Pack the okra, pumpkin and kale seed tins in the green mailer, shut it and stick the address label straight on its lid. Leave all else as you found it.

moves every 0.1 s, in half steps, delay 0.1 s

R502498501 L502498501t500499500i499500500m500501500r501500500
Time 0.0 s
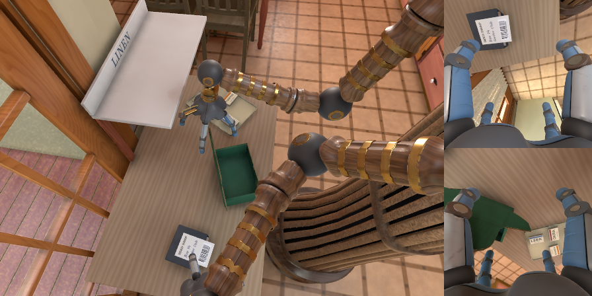C561 R481709387490599494520508598195t500390679i609500679m500609679r391500679e589661376 L482700240491599505594507533195t500610679i610500679m500390679r390500679e553636318

R502494505t500506500i494500500m500494500r506500500 L499492502501500503500t500494500i494500500m500506500r506500500
R499488515t500512500i489500500m500489500r511500500 L498482506502498507500t500488500i488500500m500512500r512500500
R495478530t500511500i489500500m500489500r511500500 L494470511505498510500t500489500i488500500m500512500r512500500
R493464549t500508500i489500500m500489500r511500500 L490458516505498515500t500491500i489500500m500511500r511500500
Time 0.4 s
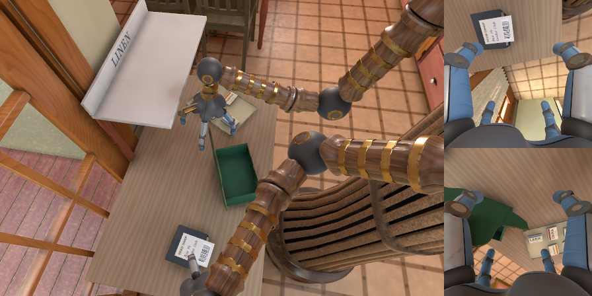C561 R481707389490599494520508598181t500400679i601500679m500601679r399500679e589661376 L481697240487599506593510534181t500600679i600500679m500400679r400500679e553636319

R490454562t500506500i489500500m500489500r511500500 L488452517507498517500t500494500i489500500m500511500r511500500
R487448572t500505500i489500500m500489500r511500500 L487452519507498517500t500495500i489500500m500511500r511500500
R482446574501494503500t500506500i489500500m500489500r511500500 L485454518507496517500t500495500i489500500m500511500r511500500
R470440578504486508500t500507499i494501498m500489499r511500499 L486452516508496518500t500493500i489500500m500511500r511500500e487474519
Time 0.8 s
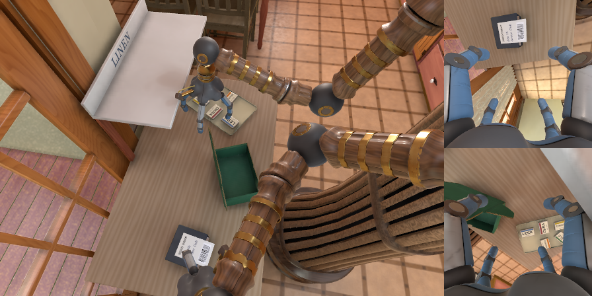C561 R479699402491599493518508598160t500408679i578498681m500588679r412500679e582659378 L477687244475596510591520537159t500592679i587500679m500413679r413500679e552633323

R457434578505482510500t500508500i500503497m500489500r511500500 L486452516508498518500t500492500i489500500m500511500r511500500e487474519
R444434571503480514500t500508500i507505497m500488500r512500500 L482454519507498517500t500491500i489500500m500511500r511500500e489476517
R499504497498504499500i539508498m500502500r498500500 L502516501498500495500t500491500i488500500m500512500r512500500 B500500500
Ri549512501m500505500r495500500 Lt500491500i488500500m500512500r512500500
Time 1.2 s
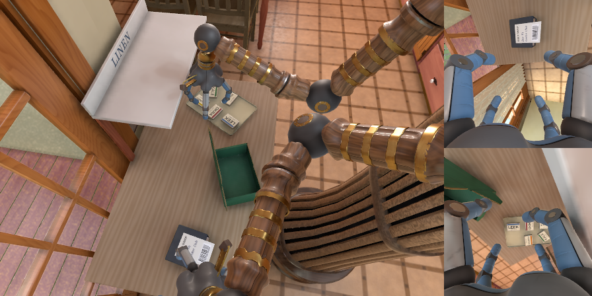C561 R479695413488599498498501600137t500418679i536490677m500574679r426500679e579658382 L474677247463592514587529540136t500582679i574500679m500426679r426500679e551628327

Ri552507495 Lt500491500i488500500m500512500r512500500
Ri526504496 Lt500491500i488500500m500512500r512500500
Ri524504495 Lt500490500i488500500m500512500r512500500
R487486502i520504495 Lt500488500i488500500m500512500r512500500
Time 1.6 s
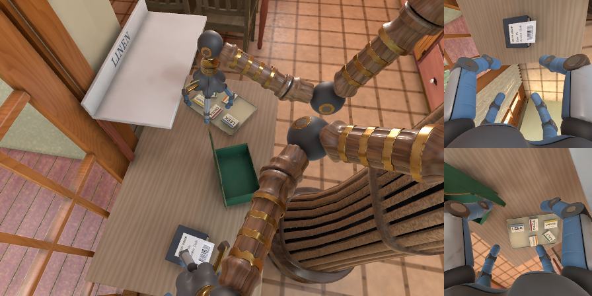C561 R481699410489599498505503600141t500419679i577499680m500580679r420500679e584659381 L475682246468594512589525539110t500570679i559500679m500441679r441500679e551629326

R487486502i520504494 Lt500488500i487500500m500513500r513500500
R489486502 Lt500488500i487500500m500513500r513500500
R489488500 Lt500487500i487500500m500513500r513500500
Lt500487500i489500500m500511500r511500500
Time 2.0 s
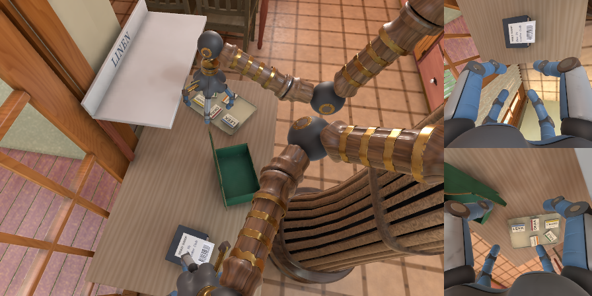C561 R482699409490599497505503600141t500419679i582500679m500580679r420500679e583659381 L475682246468594512589525539079t500555679i544500679m500456679r456500679e551629325

R489488500i515503495 Lt500487500i494500500m500506500r506500500
R491488501 Lt500487500i496500500m500504500r504500500
R494488500i513502496 Lt500497499i494500498m500506498r506500498
Ri511502497 Lt500498499i494500498m500506498r506500498
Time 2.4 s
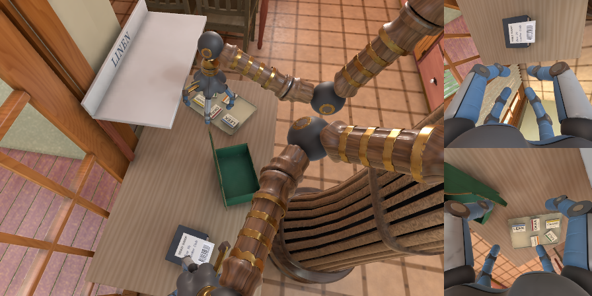C561 R482699409491600497506503600141t500419679i585501677m500580679r420500679e584659381 L475682246468594512589525539054t500538679i536500679m500464679r464500679e551629325

R494488500t500501500i506501499m500499500r501500500 L503498499t500497500i500500499m500500499r500500499
R501490503t500506500i492500501m500494500r506500500 Li503500501m500497501r497500501
R511490506t500511500i485499501m500488500r512500500 Li503500501m500497501r497500501
R529490513497500501500i486499501m500488500r512500500
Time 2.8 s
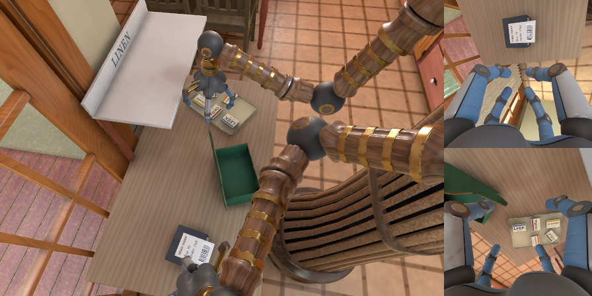C561 R482699409491600497506504600135t500423679i582501678m500577679r423500679e584659381 L475682246468594512589525539050t500536679i534500678m500466678r466500678e551629325

R549496518499494502500t500506500i487499501m500488500r512500500
R546496519502484505500t500505500i487500501m500488500r512500500 L502490501501500503500
R530494517504474508500t500510500i488500500m500488500r512500500 L498482506502500505500
R516494514505468508500t500512500i488500500m500488500r512500500 L494470511505498510500
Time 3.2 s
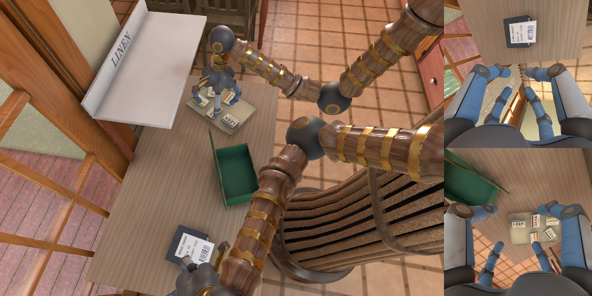C561 R490698413488599497497503600110t500433679i565500679m500562679r438500679e591662382 L475681246467594513589526539050t500535679i534500679m500466679r466500679e551629326

R509496512507466509500t500512500i488500500m500488500r512500500 L489462513505498515500
R507496511507466511500t500513500i488500500m500487500r513500500 L486456514507498515500
R508494513505466510500t500513500i487500500m500494500r506500500 L486454516507498515500
R510492512505466510500t500506500i494500500m500494500r506500500 L486454516507496517500
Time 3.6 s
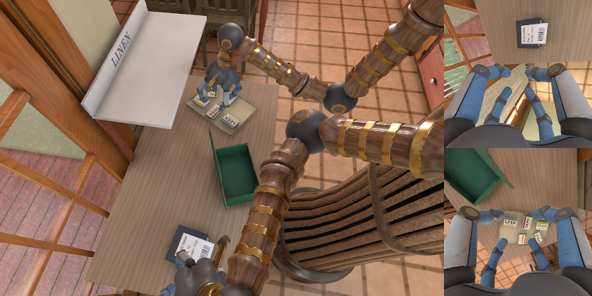C561 R492697417481598497471497596079t500449679i551500679m500548679r452500679e596663384 L472672250458589516585533542050t500535679i534500679m500466679r466500679e551626328

R509492512507466511500t500505500i494500500 L488454517507496517500e493474521
R510494512507466511500t500503499i496500499m500494499r506500499 L488454515507498517500e489474517
R509494512505466510500t500501500i499500500m500499500r501500500 L486454514507498517500e492476516
R509494512505466510500t500501500i499500500 L486456514507498517500
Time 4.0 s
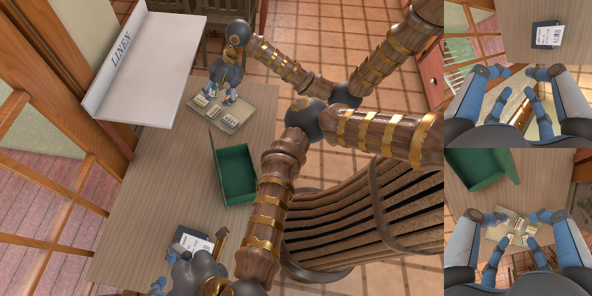C561 R493696420474597496448490585067t500456679i544500679m500542679r457500679e601665385 L468662254446582519579541545050t500535679i534500679m500466679r466500679e550621333

R509492512507466511500 L486454514508496518500
R509494512507466511500 L488456515509496516500
R509494512507466511500 L488456515507498515500
R508494513505466510500 L489462513505498515500
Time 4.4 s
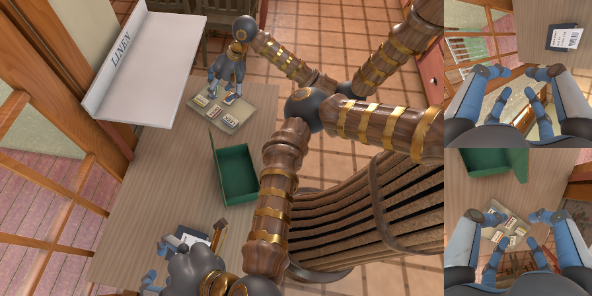C561 R494694422468595493428481567067t500456679i544500679m500543679r457500679e605665386 L464652258436574522572548550050t500535679i534500679m500466679r466500679e549616336

R506492513505466510500 L493472508504498512500
R506490513507468511500 L497484503
R507490511507468511500
R505490510507466511500 L501498496
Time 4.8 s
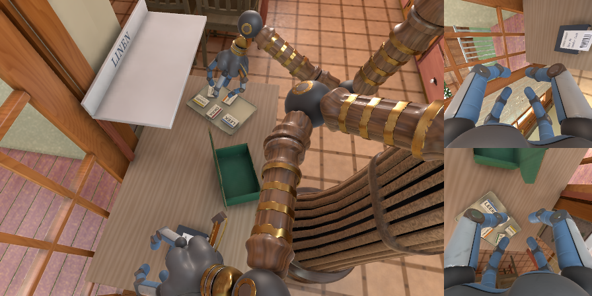C561 R495693426463592488415472546067t500456679i543500679m500543679r457500679e607665387 L462647260431569523569552551050t500535679i534500679m500466679r466500679e549614339

R505490510507466511500
R503488510505466510500
R503486510505466510500
R501486509507466511500
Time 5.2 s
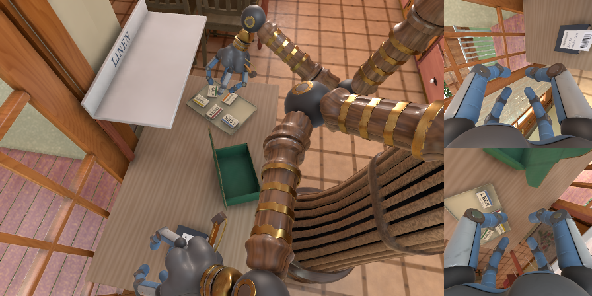C561 R496691428460590482409464520067t500456679i543500679m500543679r457500679e606665388 L462647260431569523569551551050t500535679i534500679m500466679r466500679e549614338

R501488509507466509500
R502488507505466508500
R501486509505466510500
R500486506507466511500
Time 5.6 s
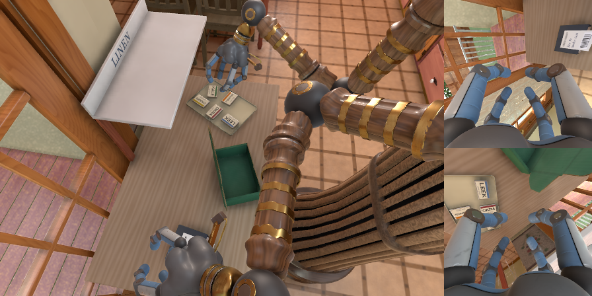C561 R495688430459588475410456494067t500456679i543500679m500543679r457500679e603665389 L462647260431569523569551551050t500535679i534500679m500466679r466500679e549614338

R501486509507466511500
R502486507507466511500
R501486509507466511500
R500486506505466510500
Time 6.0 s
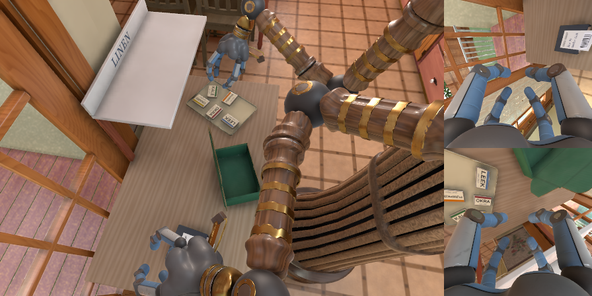C561 R495686432459586468419450469067t500456679i543500679m500543679r457500679e599664391 L462647260431569523569551551050t500535679i534500679m500466679r466500679e549614338

R500486506505468508500
R499486508507468509500
R499486508507466511500
R502488507505472508500
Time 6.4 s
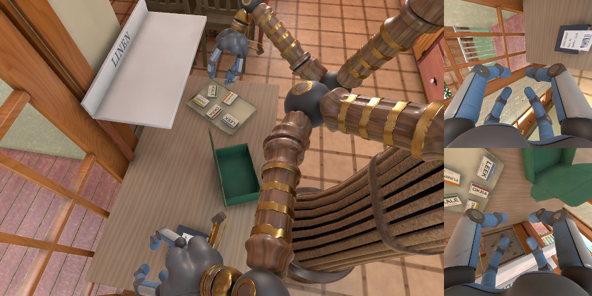C561 R495683434462584462434446447067t500456679i543500679m500543679r457500679e594662394 L462647260431569523569551551050t500535679i534500679m500466679r466500679e549614338

R503490503502482505500
R502494501501490503500
hold
hold
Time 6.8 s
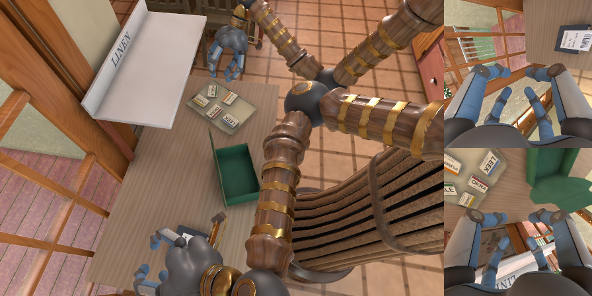C561 R495682436464583459444445438067t500456679i543500679m500543679r457500679e590661396 L462647260431569523569551551050t500535679i534500679m500466679r466500679e549614338

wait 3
R504496495 L504498495
R505496493 Le494494500
hold
hold
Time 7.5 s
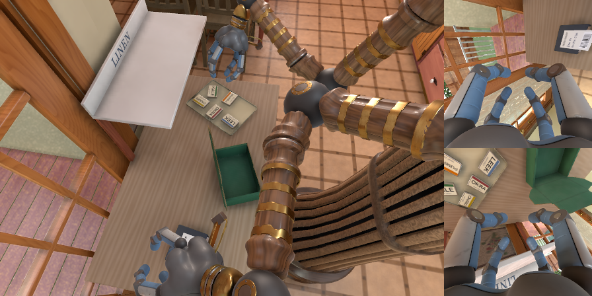C561 R495682435464584459443445439067t500456679i543500679m500543679r457500679e591661396 L462647259431569523569552551050t500535679i534500679m500466679r466500679e548613338

Rt500503500i501500500m500499500r499500500
Rt500508502m500494501
Rt500511501m500492500r499500500
Rt500517496m500487496
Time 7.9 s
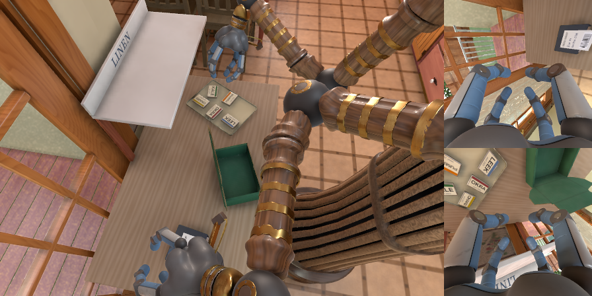C561 R495682435464584459443445439059t500462680i544500679m500541680r456500679e591661396 L462647259431569523569551551050t500535679i534500679m500466679r466500679e548613338

Rt500523489m500487495
Rt500522488m500487495
Rt500519490m500488494
Rt500515491m500488494
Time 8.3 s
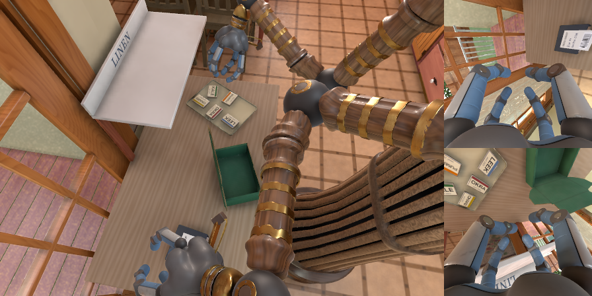C561 R495682435464584459443445439018t500488669i544500679m500525675r456500679e591661396 L462647259431569523569551551050t500535679i534500679m500466679r466500679e548613338

Rt500514492m500488494
Rt500514491m500489493
Rt500513491m500489493
Rt500514489m500489493
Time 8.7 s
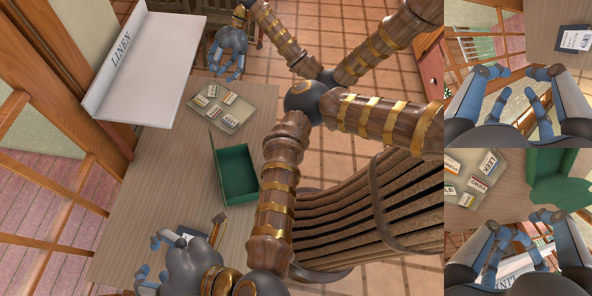C561 R495682435464584459443445439000t500503661i544500679m500516669r456500679e591661396 L462647259431569523569551551050t500535679i534500679m500466679r466500679e548613338

Rt500516480m500489493
Rt500516485
Rt500516486m500489493 B493497500
Rt500515486m500489493 B482491500
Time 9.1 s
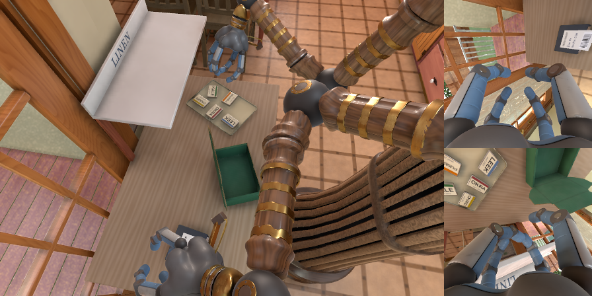C561 R495682435464584459443445439000t500507660i544500679m500520671r456500679e591661396 L462647259431569523569551551050t500535679i534500679m500466679r466500679e548613338

Rt500516486 B469484501
Rt500515485m500488493 B459479501
R515494505t500515485m500488493 B451475500
Rt500515484m500488494 B447473500
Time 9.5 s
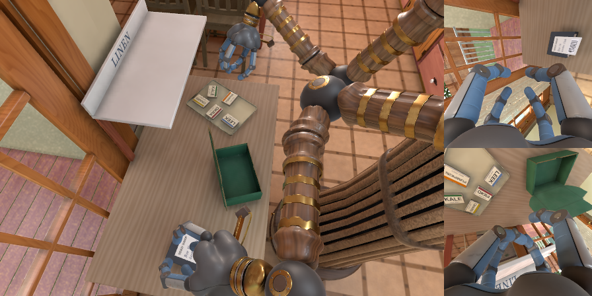C561 R510681439464584459443445438000t500518652i544500679m500522671r456500679e604661400 L478647264431569523569551552050t500535679i534500679m500466679r466500679e561613343

Rt500512484m500489493 B447473500
Rt500509486m500489493 B452476500
Rt500507488m500489493 B459479501
Rt500504489m500489492 B467483501
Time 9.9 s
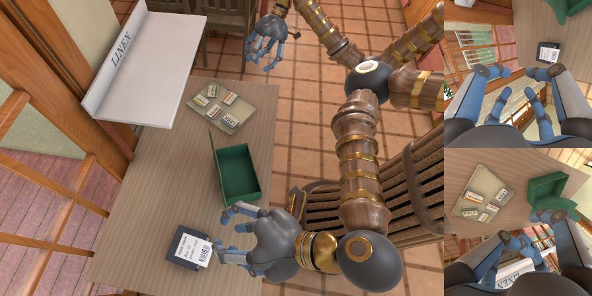C561 R536681449463583459444445439000t500530637i544500679m500514666r456500679e628661409 L503646273431568523568552551050t500535679i534500679m500466679r466500679e585613351

Rt500504488 B478489500
Rt500503488m500490492 B491496500
Rm500491494
Rm500492495
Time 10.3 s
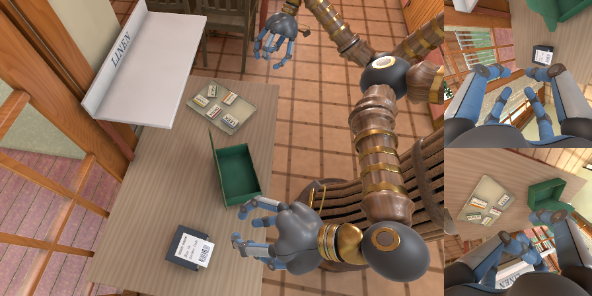C561 R543681451463583459444445439000t500533625i544500679m500507660r456500679e638661412 L511646275431568523568552552050t500535679i534500679m500466679r466500679e596613354

Rt500501498m500492495
Rm500492495
Rm500492495
Rm500492495
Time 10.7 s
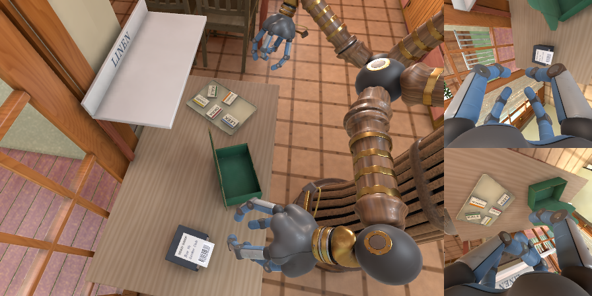C561 R542682450464584459443445438000t500533623i544500679m500503658r456500679e638661412 L510647274431569523568551552050t500535679i534500679m500466679r466500679e596613354

Rm500492495
hold
Rm500492495
Rm500492494
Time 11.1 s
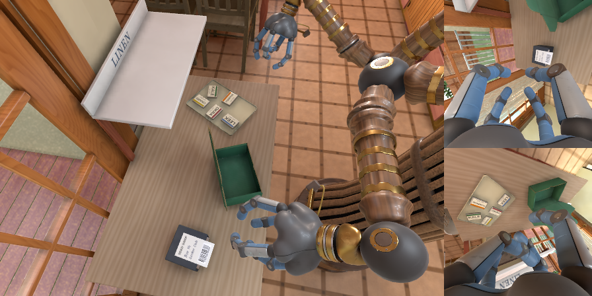C561 R543681451464583459444445438000t500533622i544500679m500501657r456500679e638661412 L511646275431569523568552552050t500535679i534500679m500466679r466500679e596613354

R503498497 L503498497e513524492
Rm500492494 Le528550480
Rt500501498 Le533558474
Rt500501497 Le532558469
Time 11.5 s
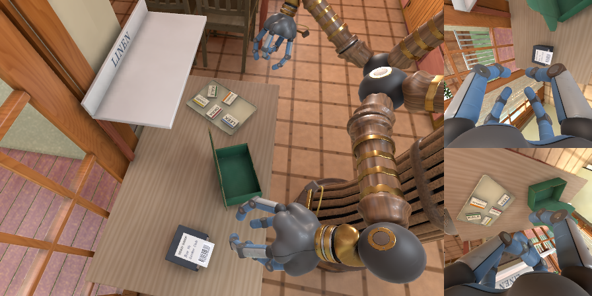C561 R542682451464584459444445438000t500533622i544500679m500501657r456500679e638661412 L510646275431569523568551552050t500535679i534500679m500466679r466500679e599618352

Le531558467
Rt500501499m500492494 Le532556465
Rt500501501 Le531554460
Rm500493495 Le532552458
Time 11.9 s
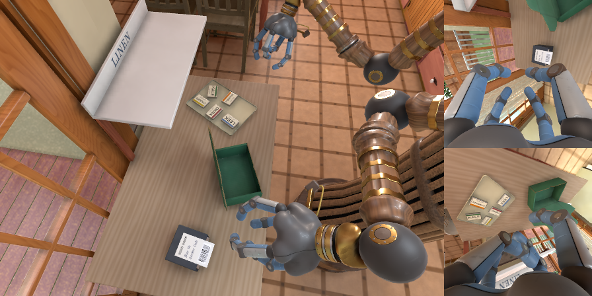C561 R543681451464584459444445438000t500533620i544500679m500498655r456500679e638661412 L510646275431569523568551552050t500535679i534500679m500466679r466500679e606631345

Rt500502502m500493494 Le531550456
Rt500501502 Le530546453
Le530544451
Rt500501500 Le528542451
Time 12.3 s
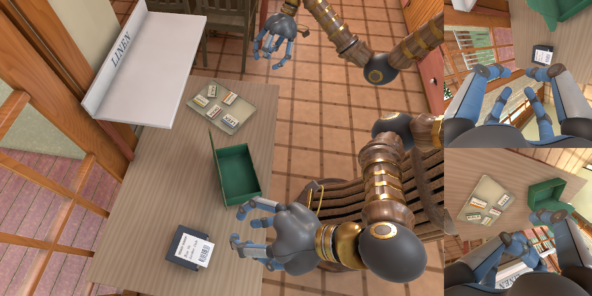C561 R543681451464584459444445438000t500533620i544500679m500498654r456500679e638661412 L511646275431569523568551552050t500535679i534500679m500466679r466500679e613642335

Rt500501499m500493495 Le527542448
Le528540446
Rt500501501m500493495 Le527536444
Rm500493495 Le525532443
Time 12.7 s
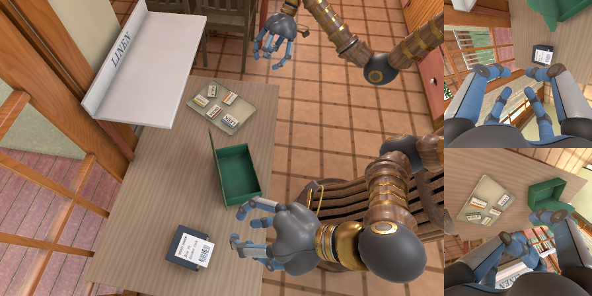C561 R542681451464584459444445438000t500533619i544500679m500497654r456500679e638661412 L510646275431569523568551552050t500535679i534500679m500466679r466500679e620651324

Rt500501503 Le525530443
Le524528440
Rt500501503 Le521524442
Le520520444
